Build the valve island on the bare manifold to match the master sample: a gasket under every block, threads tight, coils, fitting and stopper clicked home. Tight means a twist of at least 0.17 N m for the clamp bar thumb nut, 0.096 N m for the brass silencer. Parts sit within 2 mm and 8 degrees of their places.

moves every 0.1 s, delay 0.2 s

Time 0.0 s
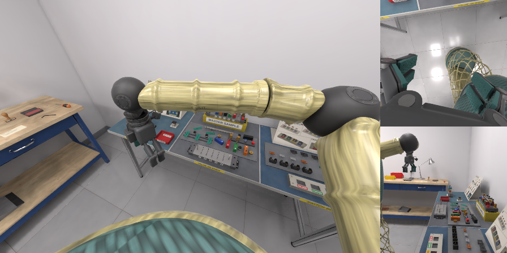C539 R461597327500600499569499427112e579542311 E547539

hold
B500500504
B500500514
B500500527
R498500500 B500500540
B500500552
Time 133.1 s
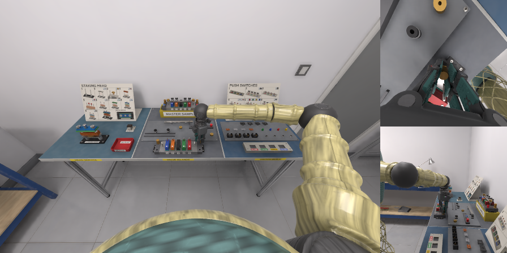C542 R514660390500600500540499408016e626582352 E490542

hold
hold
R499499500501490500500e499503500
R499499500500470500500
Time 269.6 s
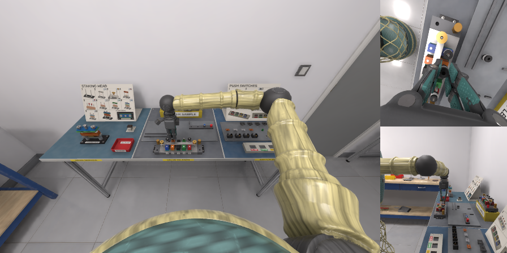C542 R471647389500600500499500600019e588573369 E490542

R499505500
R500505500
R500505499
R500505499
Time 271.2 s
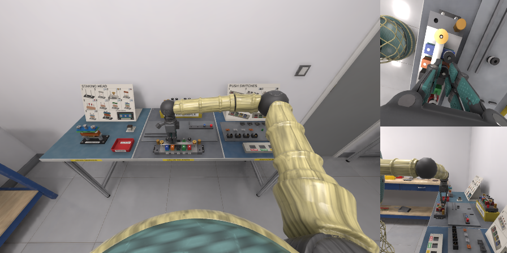C542 R471654389500600500499500600019e588577370 E490542

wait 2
R499503499
R499505499
R500507500
R500509500
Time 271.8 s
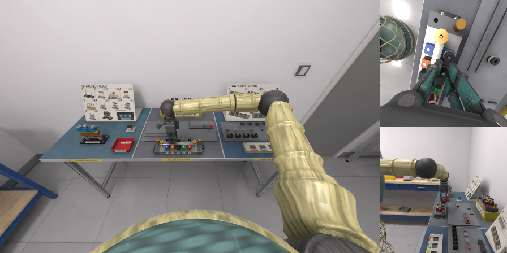C542 R470654389500600500499500600019e588577370 E490542

R500510500
R500510500
hold
hold
R500507500
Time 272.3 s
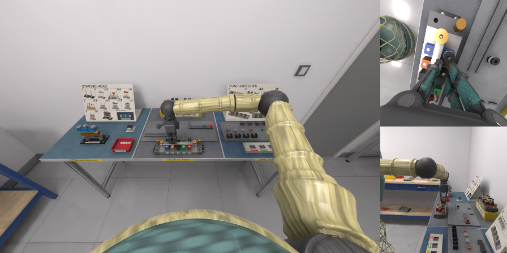C542 R470654389499600500499500600019e587577370 E490542

R500504500
R500501500
R500498500
hold
hold
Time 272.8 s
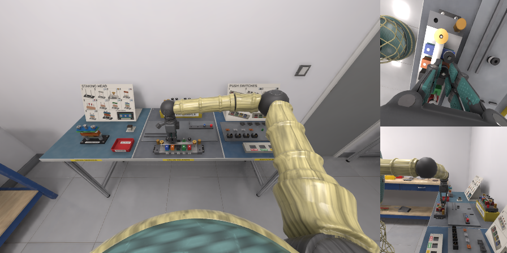C542 R471654389500600500499500600019e588576370 E490542

R500500500
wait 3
R500500500500500500510
R500500500500500500506
hold
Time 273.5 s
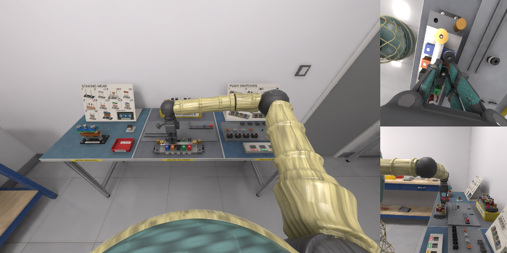C542 R471654389499600500499500600019e588576370 E490542

hold
R499495499
R499483500500500499500
R496476508e494488501
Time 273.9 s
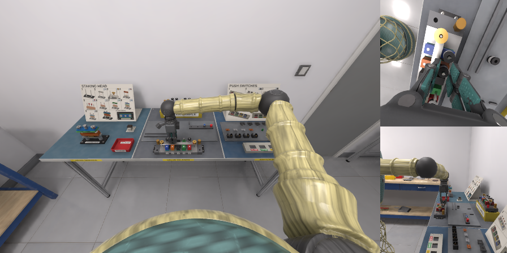C542 R471654389499600500499500600025e588576370 E490542

R488481529e484495504
R480494547499500500508e472501507
R477505555e465505508
R478514554e465511507
